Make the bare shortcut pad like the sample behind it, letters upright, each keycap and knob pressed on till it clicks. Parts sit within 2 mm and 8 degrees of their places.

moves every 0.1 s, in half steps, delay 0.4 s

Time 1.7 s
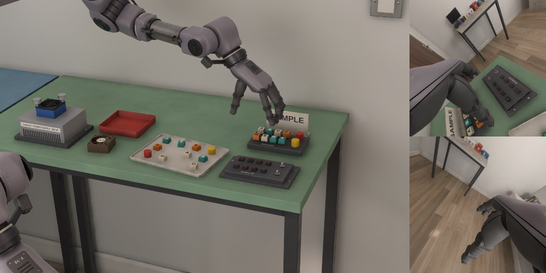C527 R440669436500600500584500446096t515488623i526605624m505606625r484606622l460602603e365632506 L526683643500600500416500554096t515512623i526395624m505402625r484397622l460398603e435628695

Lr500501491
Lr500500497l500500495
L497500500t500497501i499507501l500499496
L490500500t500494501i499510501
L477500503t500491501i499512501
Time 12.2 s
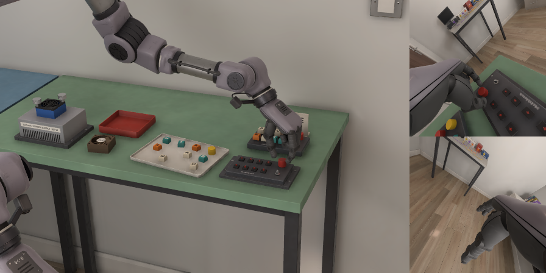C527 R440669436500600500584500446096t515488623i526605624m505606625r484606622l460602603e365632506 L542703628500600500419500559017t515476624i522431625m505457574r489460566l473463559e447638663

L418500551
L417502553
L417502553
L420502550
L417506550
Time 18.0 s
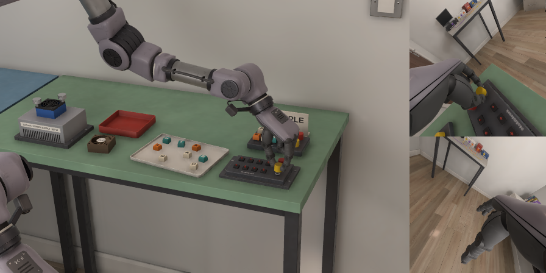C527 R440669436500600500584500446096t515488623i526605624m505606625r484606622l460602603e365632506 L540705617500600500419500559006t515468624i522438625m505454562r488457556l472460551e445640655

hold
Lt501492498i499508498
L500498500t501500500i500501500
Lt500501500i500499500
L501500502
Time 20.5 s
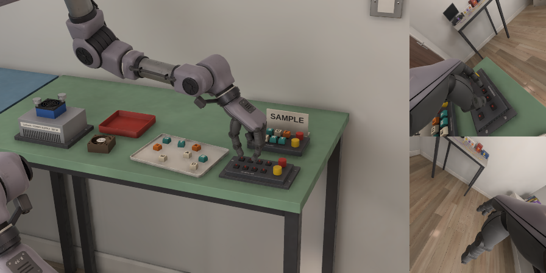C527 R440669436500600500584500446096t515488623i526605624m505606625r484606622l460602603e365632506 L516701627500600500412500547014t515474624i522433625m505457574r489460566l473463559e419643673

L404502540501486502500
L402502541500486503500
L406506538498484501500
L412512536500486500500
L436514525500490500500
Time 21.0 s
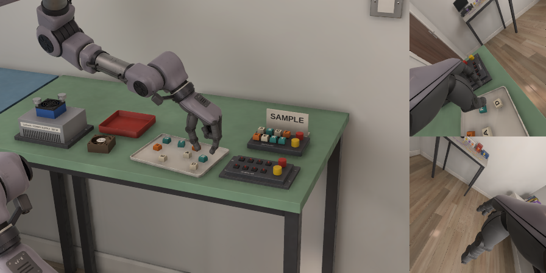C527 R440669436500600500584500446096t515488623i526605624m505606625r484606622l460602603e365632506 L490701638501600500406501534015t515474624i522433626m505457574r489460566l473463559e393636684

L461510515500494500500
L481506508
hold
hold
hold
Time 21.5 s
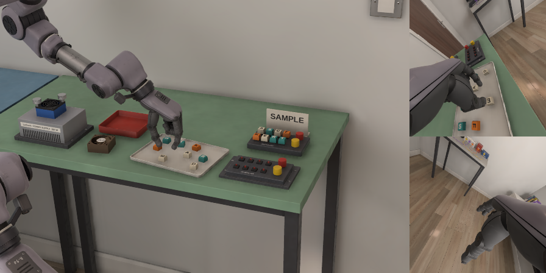C527 R440669436500600500584500446096t515488623i526605624m505606625r484606622l460602603e365632506 L468703647500600500403500522015t515474624i522433626m505457574r489460566l473463559e376628687

hold
L500516500500498500500
L500532500t500499500i500502500
L500536500t500496500i499505500
L500530500
L500522500t500496500i499505500
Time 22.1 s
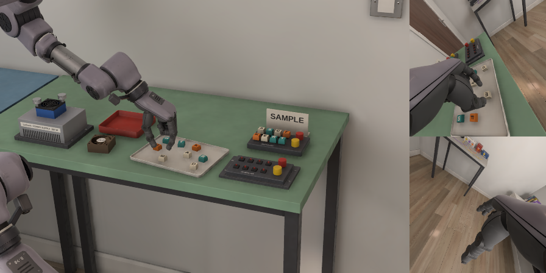C527 R440669436500600500584500446096t515488623i526605624m505606625r484606622l460602603e365632506 L467705647500600500402500521015t515474624i522433626m505457574r489460566l473463559e375628687

L500512500t500496500i499505500
L500506500t500496500i500505500
Lt500501500i500502500
Lt501494498i500507497m500500499l500500499
L498500501t501487496i499512495m500500497r500500497l500500497
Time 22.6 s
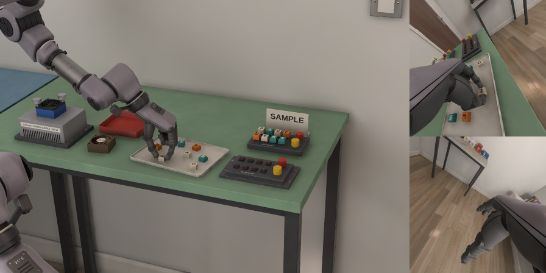C527 R440669436500600500584500446096t515488623i526605624m505606625r484606622l460602603e365632506 L466712647500600500402500521007t515470624i522439626m505457574r489460566l473463559e376630684

L500490500t502482494i499516493
L502478499i499515494m500500497r500500497l500500497
L506464498500504500500i499515494m500500497r500500497l500500498
L516456495500512500500t504484495m500500497l500500498
L537460486500528500500m500500497r500500497l500500498
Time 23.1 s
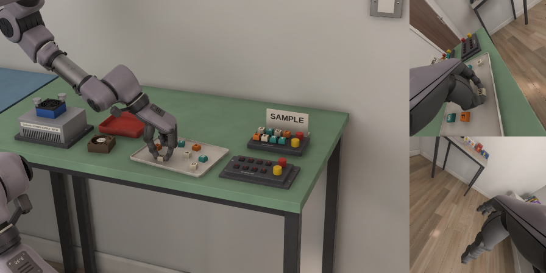C527 R440669436500600500584500446096t515488623i526605624m505606625r484606622l460602603e365632506 L466711647500600500402500521004t514468624i521442625m505457571r489460563l473462557e376630684

L557468478500544500500
L572480472500556500500m500500497r500499497l500499498
L577492468501562502500
L581498467500564500500t505484495m500500497r500499498l500499498
L579502468500562500500
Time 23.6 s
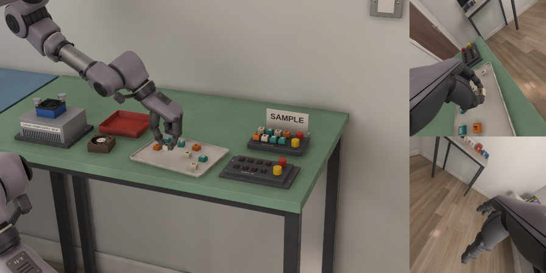C527 R440669436500600500584500446096t515488623i526605624m505606625r484606622l460602603e365632506 L476701644500600500410500544004t513468624i521442625m505457567r489460559l473462554e384629692

L579502468500564500500i499516494m500499498r500499499l500499499
L579500468498564501500
L579498468498564501500
L581500467500564500500
L579502468500562500500
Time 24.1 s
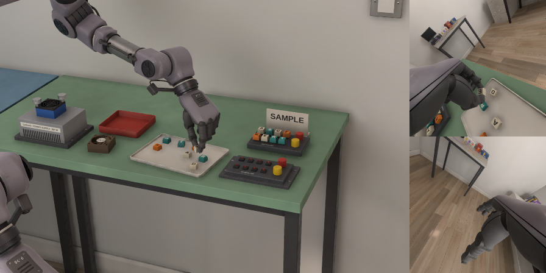C527 R440669436500600500584500446096t515488623i526605624m505606625r484606622l460602603e365632507 L495701636500600501446499584004t514468624i521442625m505456563r488458557l473461552e415632695

L571506470500556500500
L554506478500544500500
L533506484500530500500
L515504493
hold
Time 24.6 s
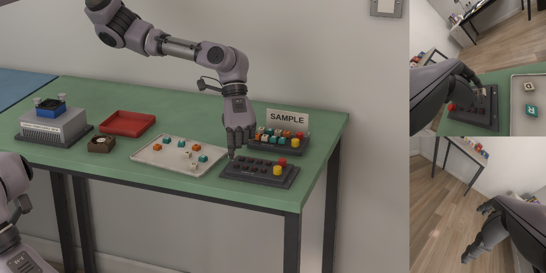C527 R440669436500600500584500446096t515488623i526605624m505606625r484606622l460602603e365632507 L516702627500600500500500600004t514468624i521442625m505456563r488458556l472461551e445635677

hold
L498500501500500500500
L500500500
L500502500
L500508497500498500500
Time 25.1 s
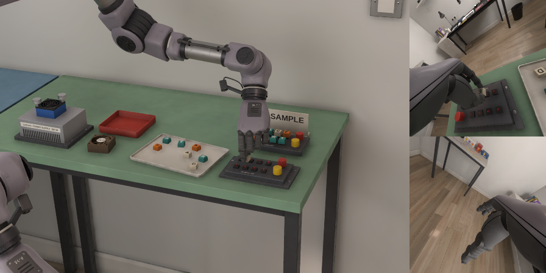C527 R440669436500600500584500446096t515488623i526605624m505606625r484606622l460602603e365632506 L520703625500600500513500599004t514468624i521442625m505456563r488458556l472461551e452634669

L499514496
L499516496500498500500
L499514498
L499510498
L500508500
L500508500
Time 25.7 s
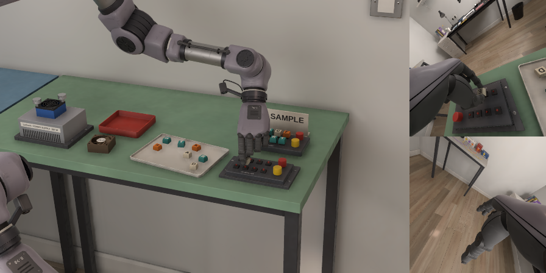C527 R440669436500600500584500446096t515488623i526605624m505606625r484606622l460602603e365632506 L520705625500600500512500599004t514468624i521442625m505456563r488458556l472461551e452634667

L500506500
hold
hold
L500500500t502492498i499508497
Lt499500500i500501500
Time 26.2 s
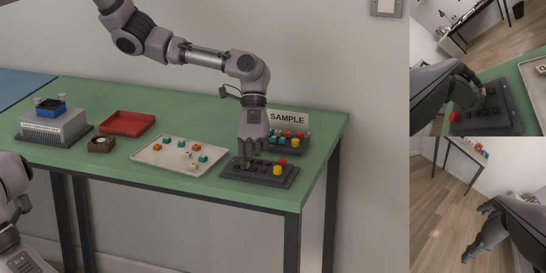C527 R440669436500600500584500446096t515488623i526605624m505606625r484606622l460602603e365632506 L520707625500600500512500599004t514468624i521442625m505456563r488458556l472461551e452635666

L500500500t500501500i500499500
hold
Lt501500500i500499500
Lt500501500i500499500
Lt500504500i500496500
Lt500505500i500496500
L500498500t500503500i500496500m500501502r500501502l500501502
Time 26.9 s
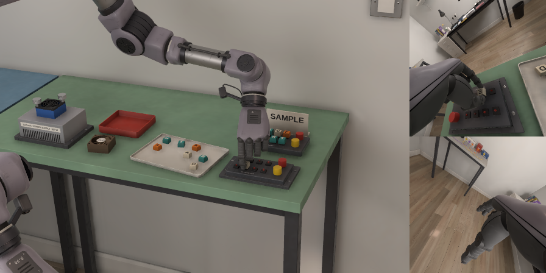C527 R440669436500600500584500446096t515488623i526605624m505606625r484606622l460602603e365632506 L520707625500600500512500599007t514470624i522440626m505456563r488458556l472461551e452635666

L500496500t501500500i500497500m500501506r500501505l500501504
L500492500m500502507r500502506l500502505
L500486500m500500506r500501506l500501505
L497484502m500499505r500501505l500500504
L491484502m500499504
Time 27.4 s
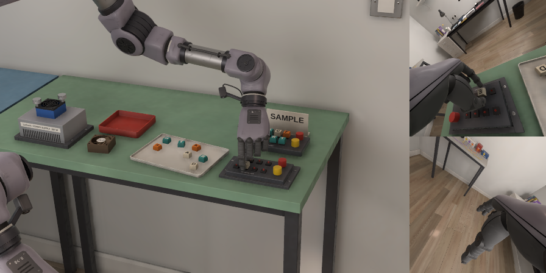C527 R440669436500600500584500446096t515488623i526605624m505606625r484606622l460602603e365632506 L520707625500600500512500599014t514474624i522435626m505457565r488459558l473461553e452635667

L471486508500498500500
L447486516500496500500t500501500i500499500
L420492524500494500500
L404498527500494500500
L401506529498494501500
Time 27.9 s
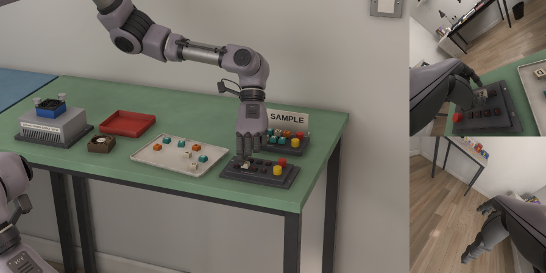C527 R440669436500600500584500446096t515488623i526605624m505606625r484606622l460602603e365632506 L518703625500600500511500599013t515473624i522434626m505456574r489460566l473462559e449635671

L407510527498494501500
L432512520
L454510513500498500500
L481506505
hold
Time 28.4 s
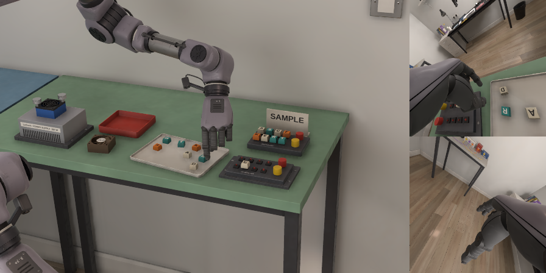C527 R440669436500600500584500446096t515488623i526605624m505606625r484606622l460602603e365632506 L494702632500600500506500600015t515474624i522433626m505456574r489460566l473462559e429632692

hold
hold
L501516502498502501500
L500532500498504501500t500499500i500502500
L500534497t500496500i499505500
L500530497i499506500
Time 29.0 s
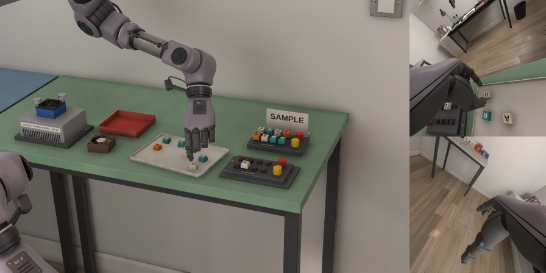C527 R440669436500600500584500446096t515488623i526605624m505606625r484606622l460602603e365632506 L488704634500600500505500600015t515474624i522433626m505456574r489460566l473462559e424631695

L501520502t500496500i499506500
L500512500t500496501i499506500
L500506500i499506500
Lt501498499i500504498
Lt501491497i499509496m500500498r500500498l500500499
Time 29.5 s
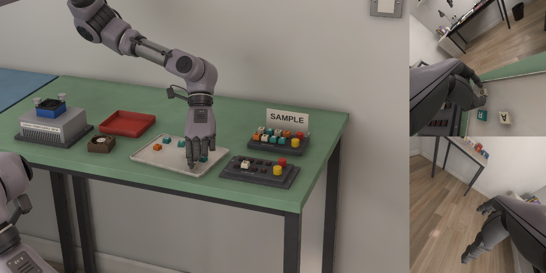C527 R440669436500600500584500446096t515488623i526605624m505606625r484606622l460602603e365632506 L488711634500600500507501600009t515471624i522438626m505456574r489460566l473462559e424634690

Lt502485494i499515493m500500497r500500497l500500497
L498492501t502483494i499516493m500500497
L500478500i499516494m500500497r500500497
L508464501t503484495m500500497r500500497l500500498
L519456498500502500500m500500497l500500498
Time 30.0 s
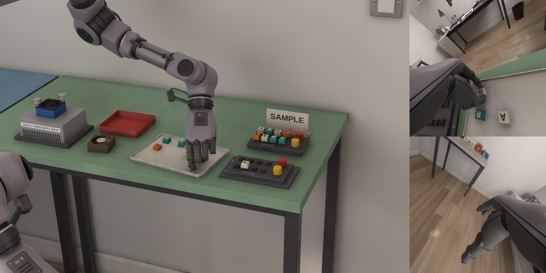C527 R440669436500600500584500446096t515488623i526605624m505606625r484606622l460602603e365632506 L488712634500600500507500600005t514469624i521442625m505456572r489460564l473462558e424635689

L542458498t504484495i499516493m500500497r500500497l500500498
L566466497500504500500m500500497l500499498
L583482496
L588494495500504500500m500500497r500499498l500499498
L590500495500504500500
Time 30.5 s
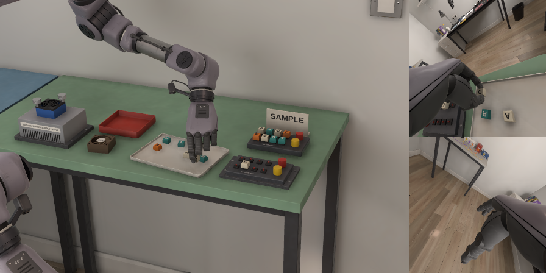C527 R440669436500600500584500446096t515488623i526605624m505606625r484606622l460602603e365632506 L491704634500600500507500600004t513468624i521442625m505456568r489460560l473462555e428631693

L592500494500504500500
L589504497502504499500t505483495m500499499r500499499l500499499
L582506497502504499500
L560508496
L539506498502502499500r500499499
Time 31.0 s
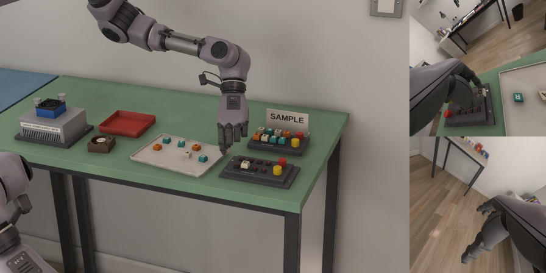C527 R440669436500600500584500446096t515488623i526605624m505606625r484606622l460602603e365632507 L516701633499600499511501599004t513469624i521443625m505456564r488459557l472461552e447632679

L517506499
hold
hold
L498500501
hold
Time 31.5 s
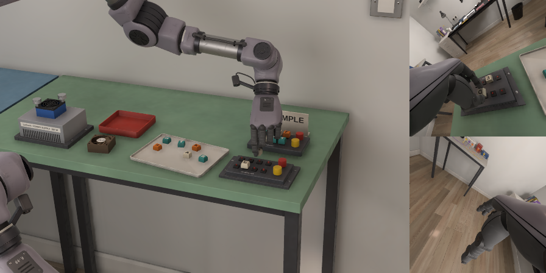C527 R440669436500600500584500446096t515488623i526605624m505606625r484606622l460602603e365632507 L530702632500600500514501599005t514469624i521443625m505455563r488458556l472460551e461629666

L499508498500498500500
L498514497500494500500
L499516496
L499514498
L502510499
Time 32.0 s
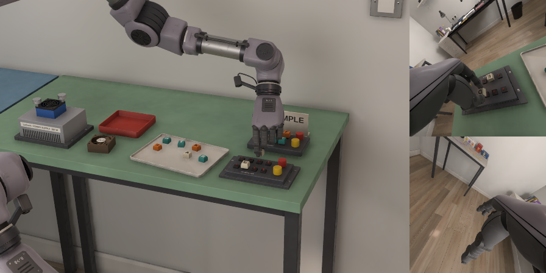C527 R440669436500600500584500446096t515488623i526605624m505606625r484606622l460602603e365632506 L530703632500600500514500599005t514469624i521443625m505455563r488457555l472460551e461629666

L500508500
L500506500
L500506500
hold
hold
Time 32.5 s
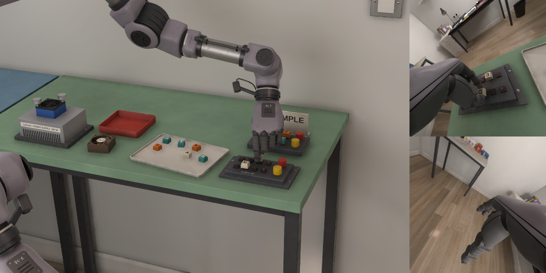C527 R440669436500600500584500446096t515488623i526605624m505606625r484606622l460602603e365632506 L530707631500600500511500599005t514469624i521443625m505455563r488457555l472460551e461629664

hold
L500500500t502492498i499508497
Lt501500500i500501500
L500500500t500501500i500499500
hold
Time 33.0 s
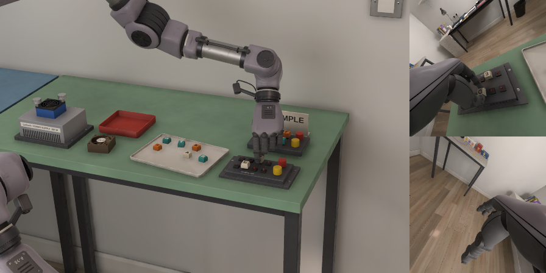C527 R440669436500600500584500446096t515488623i526605624m505606625r484606622l460602603e365632506 L530707631500600500511500599005t514469624i521442625m505455563r488457555l472460551e461629664

L498500501t500501500i500499500
hold
L500500500t500504500i500496500
Li500496500
Lt500502500i500496500m500500501r500500501l500500501
L500498500i500497500m500501505r500501505l500501504
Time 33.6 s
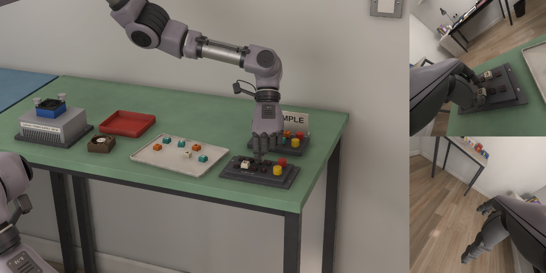C527 R440669436500600500584500446096t515488623i526605624m505606625r484606622l460602603e365632506 L530707631500600500511500599008t514471624i522440626m505455563r488457555l472460551e461629664

L500490500t501499500m500502507r500501506l501502505
L500484500m500501507r500501505l501502506
L498482501i500499500m500500506r500501505
L492486503500502500500r500501504l500500503
L477486516501506502500m500500503r500501503
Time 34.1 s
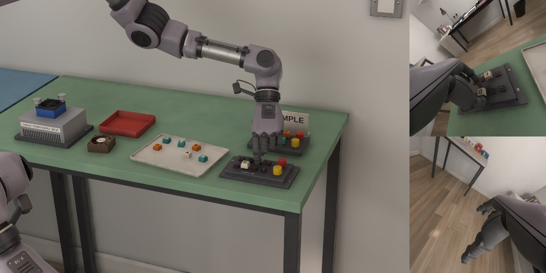C527 R440669436500600500584500446096t515488623i526605624m505606625r484606622l460602603e365632506 L530707631500600500511500599013t514474624i522435626m505456566r488458558l472461554e461629664

L461486528500508500500t500501500i500499500r500501502l500500501
L442492543500512500500m500500501
L430498550498516501500
L425500554498516501500
L424500555500516500500
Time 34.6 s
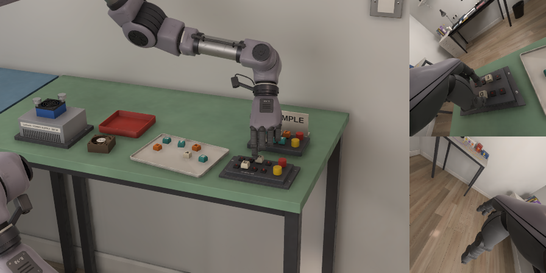C527 R440669436500600500584500446096t515488623i526605624m505606625r484606622l460602603e365632506 L525702634500600500515500599013t515473624i522434626m505457574r489460565l473462559e456630672

L422500553498516501500
L422502553498516501500
L428506551501516502500
L431510549501516502500
L449510535498510501500
